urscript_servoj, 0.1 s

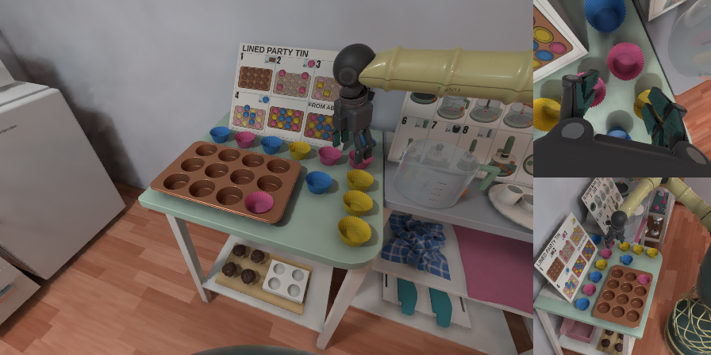R joints 117 37 74 107 98 92 -58, 723 -130 882, 14 -21 -97, -82 -57 0, 80. Torso joints 408. Head 9 41. Camera 133 13 1264, 74 12 -66, 16 -99 0
servoj([2.0361, 0.6446, 1.2835, 1.8698, 1.7090, 1.6051, -1.0210])
rq_move(73)
set_torso([0.408])
set_head([0.1625, 0.7204])

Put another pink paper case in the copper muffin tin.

servoj([2.0304, 0.6717, 1.2612, 1.8161, 1.6783, 1.5952, -1.1002])
